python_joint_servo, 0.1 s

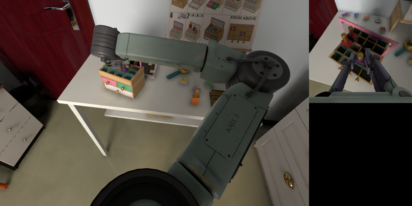R joints 56 102 -79 124 -117 81 76, 779 39 166, 70 -6 -71, -7 -100 1, 26. Torso joints 617. Base. Camera 232 -12 542, 63 -10 -77, -16 -99 0
arm.servo_j([0.978, 1.773, -1.372, 2.167, -2.047, 1.416, 1.328])
arm.gripper.move(0.026)
torso.move(0.617)
base.move(0.000, 0.000, 0.000)

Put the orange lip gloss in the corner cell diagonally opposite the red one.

arm.servo_j([0.997, 1.801, -1.308, 2.166, -1.984, 1.439, 1.303])
arm.gripper.move(0.035)
